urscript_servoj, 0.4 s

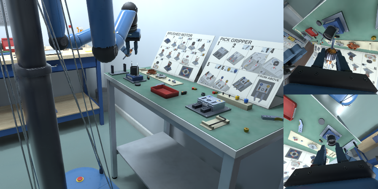R joints -31 -1 126 3 -108 -8, 400 -15 186, 24 20 -95, -64 77 0, 32. L joints 10 -4 109 52 -91 -48, 460 104 156, 27 -75 -60, 78 54 -32, 36. Torso joints 843. Base. Camera -353 -926 380, 63 69 -36, 74 -67 1
servoj([-0.5330, -0.0157, 2.2049, 0.0521, -1.8807, -0.1423]) # right
rq_move(169) # right
servoj([0.1776, -0.0775, 1.9105, 0.9076, -1.5950, -0.8411]) # left
rq_move(157) # left
set_torso([0.843])
set_base([0.000, 0.000, 0.0000])

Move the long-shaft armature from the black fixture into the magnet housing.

servoj([-0.5325, -0.0191, 2.2092, 0.0527, -1.8793, -0.1409]) # right
servoj([0.1440, -0.1472, 1.7206, 1.4320, -1.3620, -1.4531]) # left
rq_move(181) # left
set_base([0.000, 0.000, -0.0001])
